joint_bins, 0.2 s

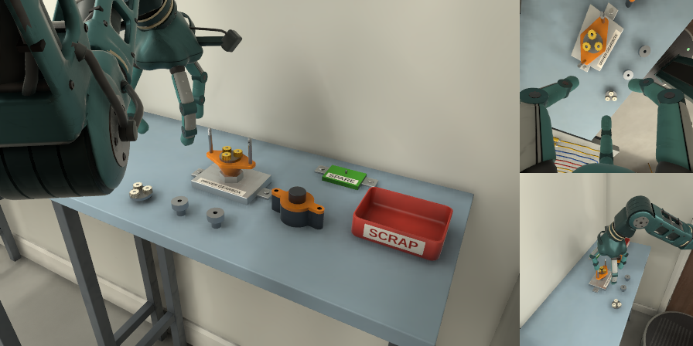R joints -45 15 104 -21 -85 -151, 410 277 127, 0 0 -100, -98 -20 0, 83, tips 0 -55 153, 40 23 153, -41 24 153. Torso joints 745. Base. Camera 54 -204 393, 64 56 -52, 66 -76 -1

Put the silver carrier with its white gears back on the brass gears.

117 127 130 122 124 137 110 128 132 128 122 125 128 134 125 128 128 128 128 128
